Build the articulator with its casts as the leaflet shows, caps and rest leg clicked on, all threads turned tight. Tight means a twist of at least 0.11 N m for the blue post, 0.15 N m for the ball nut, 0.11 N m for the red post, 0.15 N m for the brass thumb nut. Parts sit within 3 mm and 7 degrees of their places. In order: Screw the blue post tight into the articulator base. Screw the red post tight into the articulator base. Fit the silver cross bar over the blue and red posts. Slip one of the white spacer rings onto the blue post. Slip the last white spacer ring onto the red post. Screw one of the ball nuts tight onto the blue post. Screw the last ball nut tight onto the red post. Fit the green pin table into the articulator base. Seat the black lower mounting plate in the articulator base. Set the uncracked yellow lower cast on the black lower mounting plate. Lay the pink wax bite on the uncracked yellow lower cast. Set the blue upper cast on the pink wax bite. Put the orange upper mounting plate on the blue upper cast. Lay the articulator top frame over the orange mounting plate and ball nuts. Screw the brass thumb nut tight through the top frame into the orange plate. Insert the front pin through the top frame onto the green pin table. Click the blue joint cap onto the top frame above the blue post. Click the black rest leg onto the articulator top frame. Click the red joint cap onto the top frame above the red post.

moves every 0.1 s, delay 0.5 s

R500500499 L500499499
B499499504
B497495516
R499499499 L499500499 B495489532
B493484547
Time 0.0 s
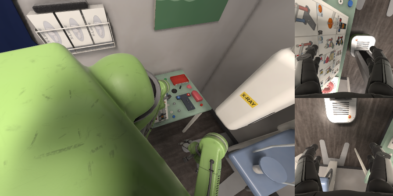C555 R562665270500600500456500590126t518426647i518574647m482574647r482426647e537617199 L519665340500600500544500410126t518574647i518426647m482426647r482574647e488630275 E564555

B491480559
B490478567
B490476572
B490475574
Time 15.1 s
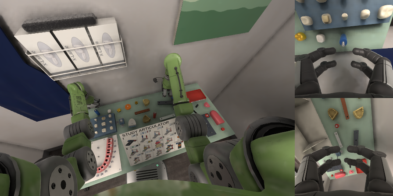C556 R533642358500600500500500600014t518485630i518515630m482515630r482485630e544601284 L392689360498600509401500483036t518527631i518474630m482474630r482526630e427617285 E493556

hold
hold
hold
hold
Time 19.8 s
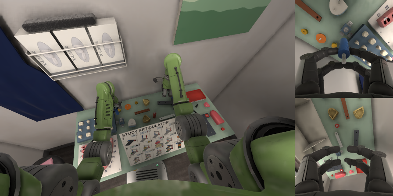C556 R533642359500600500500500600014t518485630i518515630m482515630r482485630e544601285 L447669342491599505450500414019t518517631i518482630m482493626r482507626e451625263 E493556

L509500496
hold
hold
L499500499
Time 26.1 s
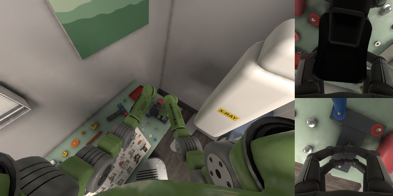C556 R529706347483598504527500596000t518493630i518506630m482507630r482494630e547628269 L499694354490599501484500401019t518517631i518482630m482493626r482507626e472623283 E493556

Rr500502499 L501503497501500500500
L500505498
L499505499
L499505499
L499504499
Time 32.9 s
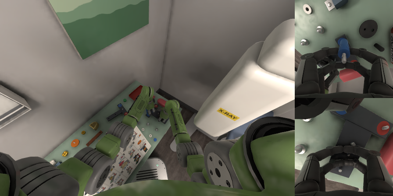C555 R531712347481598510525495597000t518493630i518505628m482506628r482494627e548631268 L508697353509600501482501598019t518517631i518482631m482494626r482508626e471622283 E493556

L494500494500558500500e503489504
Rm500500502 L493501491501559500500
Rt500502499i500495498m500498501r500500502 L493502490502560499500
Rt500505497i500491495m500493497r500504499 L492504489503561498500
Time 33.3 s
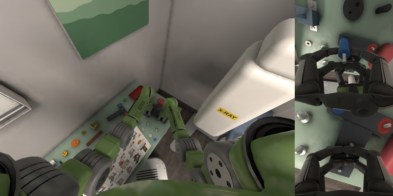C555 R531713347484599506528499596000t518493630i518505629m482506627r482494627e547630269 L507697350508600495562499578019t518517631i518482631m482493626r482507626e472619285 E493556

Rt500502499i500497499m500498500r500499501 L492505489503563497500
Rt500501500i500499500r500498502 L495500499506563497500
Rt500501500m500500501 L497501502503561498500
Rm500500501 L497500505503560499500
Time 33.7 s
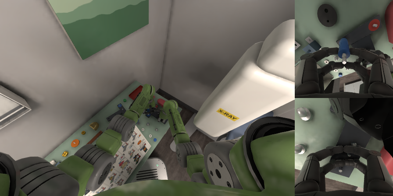C556 R530713345484598514522490597000t518493630i518507630m482508628r482496627e547632261 L504696350500599488599501510019t518517631i518482631m482494625r482510626e474612290 E493556

R497507500t500501499r500499502 L497500506502547500500
L498500503501524500500
Ri500500499m500502502
hold
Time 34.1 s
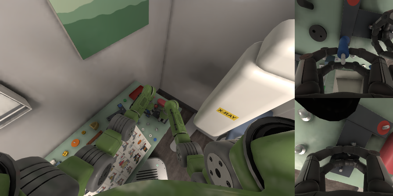C555 R531713347481598511526494596000t518493630i518505629m482507628r482494627e548631268 L501697349494599491573498432019t518516631i518481631m482493625r482507626e474613288 E493556

L499500500500500500500
hold
hold
Ri500499500
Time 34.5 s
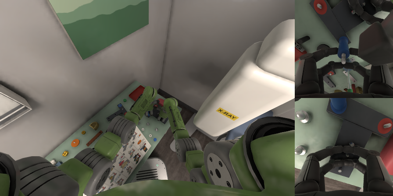C555 R531713347484598506528499596000t518492630i518505629m482506627r482493626e547630270 L500697351491600497528499404019t518516631i518481630m482493625r482507626e474612287 E493556

hold
L499501501
hold
Rr500499502
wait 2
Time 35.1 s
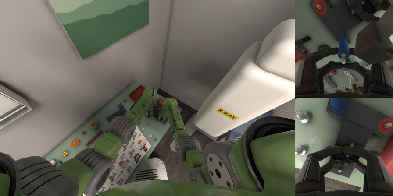C555 R531713347484599506528499596000t518492630i518505629m482506627r482493626e547630270 L500697351491600497528499404019t518516631i518481630m482493625r482507626e474612287 E493556

Rm500503503r500499503 L499501500500498500500t500496498i500507497
R497507498 L499501499500497500500t500500501i500501500m500501500r500499500
L499501499500496500500t500501500i500499500m500499500r500501500
R497508498m500503503 L499501499499496500500t500501500i500499500m500498500r500502500
Rr500498503 L499501500499496500500t500502499i500498500m500497500r500503500
R497509499 L500500500500495500500t500503499i500498500m500497500r500503500
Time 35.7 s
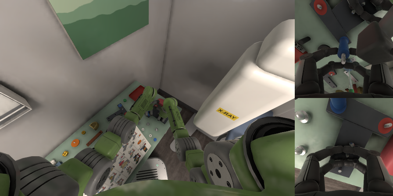C555 R531713347484599506528499596000t518492630i518505629m482506626r482493626e547630270 L500697351491600497529499404019t518517631i518481630m482493625r482507626e474612287 E493556

L500501499500495500500t500508500i500491500m500488503r500512503
L500500499500492500500t500508501i500491500m500485504r500515504
L501501498501475499500t500505500i500494500m500486504r500514503
L502501497501455499500i500499500r500509502
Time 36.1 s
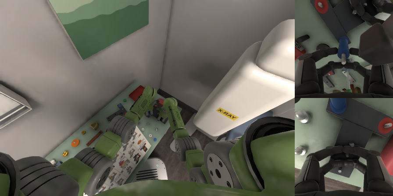C555 R531714347484599506528499596000t518492630i518505629m482506626r482493626e547630271 L500698351491600496534499406023t518519631i518479631m482491625r482509626e474612288 E493556

L504502495501445499500i500502499
L505501496502443499500i500502500m500498501
L506502497502443499500
L508500502502442500500
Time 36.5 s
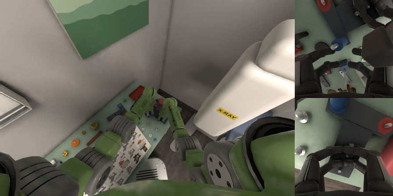C555 R531714348484599506528499596000t518492630i518505629m482506625r482493625e547630271 L501698351493600495551499414040t518527631i518471631m482478629r482522629e474613288 E493556

L510497507501441501500m500499500
L511495509501441501500
L509498505500441501500t500502500
Ri500501500 L507497509501441501500
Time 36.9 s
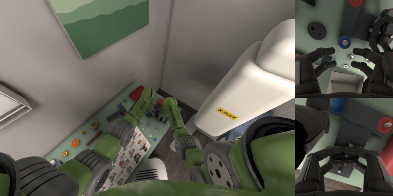C555 R531714348483598504530502595000t518492630i518505629m482505625r482492625e547630273 L503699347499600494597499476038t518526630i518473631m482474630r482526630e472618284 E493556

Rt500501499 L505494515501440501500r500504501
Rm500501502r500502501 L504492520500439501500r500507501
Rr500503500 L504489522498439500500r500509501
Rm500499502 L505490516497440500500r500508501
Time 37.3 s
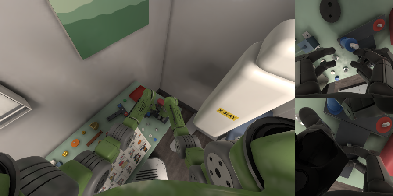C555 R531713349482598502531503595000t518492630i518504628m482506626r482492626e547629274 L506700347502600498583500556038t518527630i518473631m482473630r482523630e471622281 E493556

R498510491t500502499i500497499m500498502r500503501 L499500506496441502500r500502500
Rt500505497i500492496m500494500r500507499 L497500507498442501500r500499500
Rt500507496i500489494m500491498r500509497 L495500507499442500500r500498500
Rt500505497i500493496m500494499r500507499 L493499509500441500500t500499500r500498500
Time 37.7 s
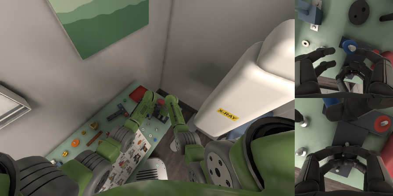C556 R531713348480598501530505595000t518492630i518506629m482507626r482493627e548629273 L509699352502600503514497599039t518527630i518473631m482473630r482527631e474622282 E493556

Rt500501500i500500501m500501503r500501502 L491499511499440501500
Rt500499500i500501501m500502503r500500502 L490498513497440500500
L488497513496439499500
L485496514495437498500m500503500
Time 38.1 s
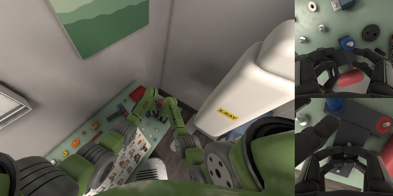C555 R530713349484599502531503595000t518493629i518505628m482505626r482494627e547629274 L508700354501600501436500577039t518528630i518473631m482473630r482528631e474621286 E493556

R499499499500500500500 L499499499500502500500t500501500i500499500r500501500
L500498500498519500500m500504500
R500499504511496500500t500501500i500499499r500502500 Li500497500
Ri500499499 Lm500499500
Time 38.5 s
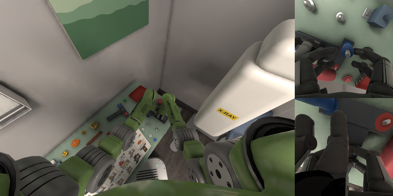C556 R530713350488599494533509594000t518491630i518505629m482507629r482493629e545627281 L506700352499600507400498509038t518527630i518473631m482469630r482527631e472626280 E493556

Rt500502499m500499500
R500501498t500503499i500497499m500497499r500503498
Rt500506497i500492496m500492496r500508495
Rt500503499i500495498m500495498r500505498
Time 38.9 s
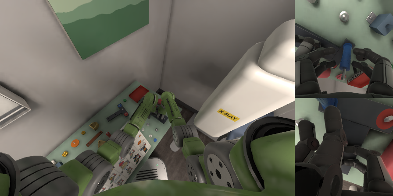C556 R530713349489599490534513593000t518492630i518506629m482507629r482493629e546626282 L506700352498599510400497509039t518527630i518472631m482473630r482528631e472627278 E493556

R499499498t500501500i500499500m500499500r500501500
Rt500500499
Rt500500499m500500499
Ri500499499m500499499r500501499
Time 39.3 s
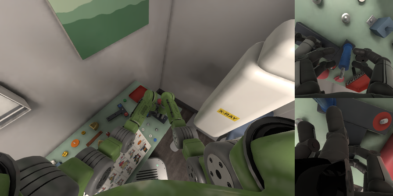C556 R530713350488599493533510594000t518493629i518505629m482506629r482494629e545626281 L506700352499600507400498507040t518528630i518472631m482472630r482528631e472626279 E493556

R500495499
R501489499
R505485499502499499500
R509485497503498499500 Li500500499
R518486494503495497500t500502500
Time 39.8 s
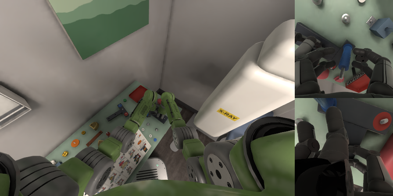C556 R530713350488599494533510594000t518492630i518506630m482507629r482494630e545626281 L506700352499600507400498507040t518528630i518472631m482472630r482528631e472626279 E493556

R526486492504492494500r500502500 L500499499
R529486491505490493500i500498499r500502499 Li500500501
R529488490505488493500m500498500
R520492493503481495500r500502499
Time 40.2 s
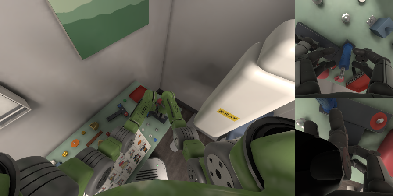C556 R532708350489599494533509594000t518492630i518506629m482507629r482493630e546626278 L506700352499600507400498507040t518528630i518472631m482472630r482528631e472626279 E493556

R509496496501472497500
R502499499500465499500
R501500499500462499500m500498499
R501499499500461499500
